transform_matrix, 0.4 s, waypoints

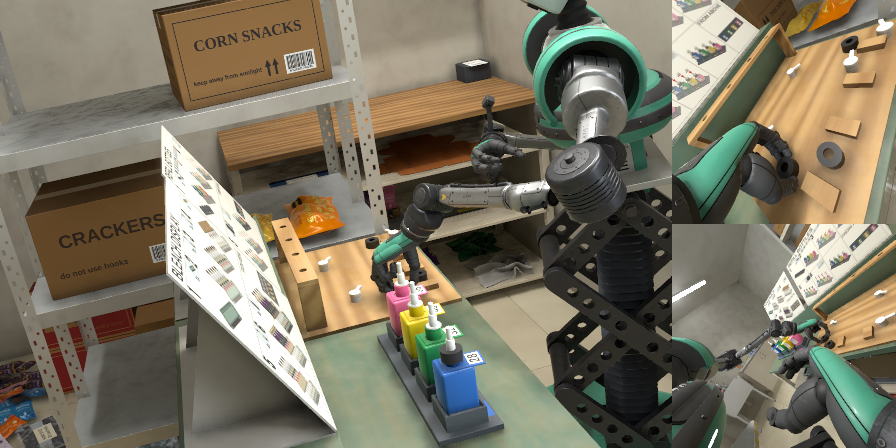R 197 -6 183, -59 80 -1, 80 59 -1, 51, tips 15 14 124, 24 80 126, 6 80 125, -10 40 66, -21 39 60. L 433 254 24, 0 0 -100, -97 24 0, 26, tips 15 -24 125, 23 -65 126, 6 -65 126, -10 -40 58, -21 -40 54. Base. Camera 200 1676 707, 22 -91 -34, -97 -17 -17
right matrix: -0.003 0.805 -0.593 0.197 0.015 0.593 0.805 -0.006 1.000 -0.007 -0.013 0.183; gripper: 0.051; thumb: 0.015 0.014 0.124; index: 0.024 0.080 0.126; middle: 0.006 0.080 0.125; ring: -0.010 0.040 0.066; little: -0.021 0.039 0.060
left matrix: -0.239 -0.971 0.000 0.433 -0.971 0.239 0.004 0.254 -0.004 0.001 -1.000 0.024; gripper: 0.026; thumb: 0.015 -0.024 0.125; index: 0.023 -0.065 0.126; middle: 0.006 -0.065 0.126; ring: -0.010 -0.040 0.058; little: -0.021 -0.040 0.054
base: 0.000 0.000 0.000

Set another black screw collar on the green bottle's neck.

right matrix: -0.003 0.805 -0.593 0.197 0.015 0.593 0.805 -0.005 1.000 -0.006 -0.014 0.183; thumb: 0.015 0.013 0.124; middle: 0.006 0.079 0.125
left matrix: -0.230 -0.973 0.007 0.433 -0.973 0.230 0.001 0.255 -0.003 -0.006 -1.000 0.027; gripper: 0.012; thumb: 0.017 -0.034 0.123; index: 0.023 -0.061 0.125; middle: 0.006 -0.059 0.124; ring: -0.010 -0.042 0.056; little: -0.021 -0.041 0.051
